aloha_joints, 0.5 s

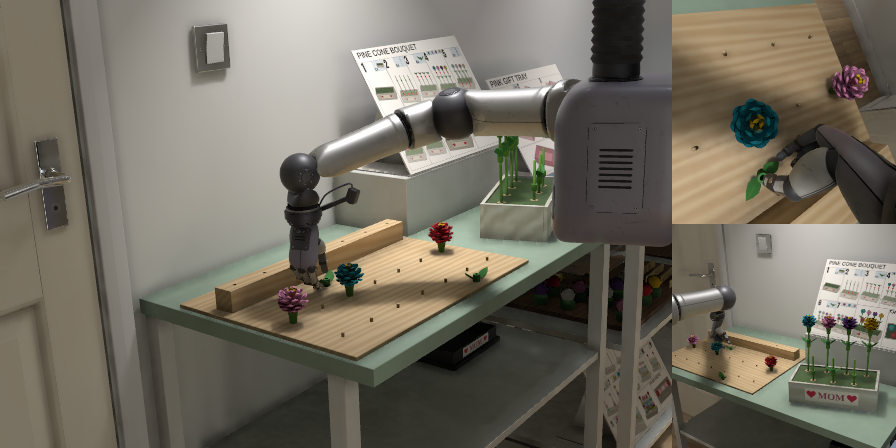R joints 87 33 76 71 -88 -76 -47, 543 -175 794, -6 -63 -78, 6 78 -63, 11, tips 12 22 105, 13 57 106, 5 36 61, -8 34 55. Torso joints 720. Base. Camera 40 1216 1311, 31 -91 -27, -95 -31 -5
[1.516, 0.578, 1.321, 1.235, -1.545, -1.319, -0.825, 0.14, 0.012, 0.022, 0.105, 0.013, 0.057, 0.106, 0.005, 0.036, 0.061, -0.008, 0.034, 0.055, 0.720, 0.000, 0.000, 0.000]

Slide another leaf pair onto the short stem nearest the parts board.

[1.591, 0.644, 1.372, 1.370, -1.552, -1.286, -0.495, 0.30, 0.012, 0.014, 0.104, 0.013, 0.065, 0.106, 0.005, 0.036, 0.063, -0.008, 0.033, 0.055, 0.719, 0.000, 0.000, 0.000]
